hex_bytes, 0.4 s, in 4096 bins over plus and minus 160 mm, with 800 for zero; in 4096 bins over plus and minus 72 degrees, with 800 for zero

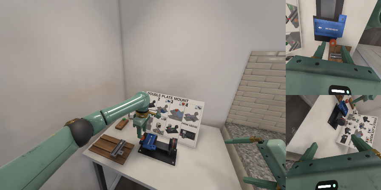R 326 345 244, -48 67 57, -28 -73 62, 110. L -5 432 467, -1 100 0, -46 0 -89, 48. Base. Head 15 23. Camera 573, 0 39 92, 100 0 0

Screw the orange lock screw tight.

8008008008008008000008067E99498138068008F4800800800800800
